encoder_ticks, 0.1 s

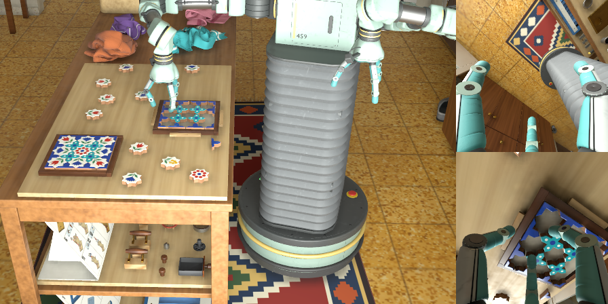R joints 92 78 -96 112 -124 103 77, 396 -440 59, 1 0 -100, -26 97 0, 64, tips 0 -40 147, 35 20 146, -35 20 146. L joints 107 43 -85 114 -115 125 -60, 424 190 225, 0 0 -100, 0 -100 0, 142, tips 0 82 147, 71 -41 147, -71 -41 147. Torso joints 271. Base. Camera 2071 231 1018, -81 -22 -54, -27 96 1
3097,2938,955,3321,641,3224,2919,64,0,-40,147,35,20,146,-35,20,146,3268,2535,1084,3343,738,3465,1363,142,0,82,147,71,-41,147,-71,-41,147,271,0,0,2048

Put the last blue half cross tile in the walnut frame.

3093,2846,970,3301,642,3239,2968,64,0,-40,147,35,20,146,-34,19,146,3268,2535,1084,3342,738,3465,1361,142,0,82,147,71,-41,147,-71,-41,147,271,0,0,2048
